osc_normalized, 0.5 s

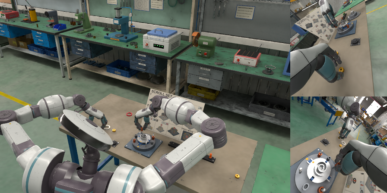R 737 -54 103, 4 2 -100, 6 100 2, 6, tips 21 45 153, 33 71 154, 9 73 154. L 722 274 44, 0 0 -100, -35 94 0, 31, tips 21 -32 153, 34 -83 154, 9 -84 155. Base. Camera -525 -457 1104, 83 25 -50, 29 -96 0

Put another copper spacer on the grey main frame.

[0.001, -0.001, -0.188, 0.000, 0.000, 0.000, 1.00, 0.000, 0.000, 0.000, 0.000, 0.000, 0.000, 0.000, 0.000, 0.000, 0.000, 0.000, 0.000, 0.000, 0.000, 0.000, 0.48, 0.000, 0.000, 0.000, 0.000, 0.000, 0.000, 0.000, 0.000, 0.000, 0.000, 0.000, 0.000]
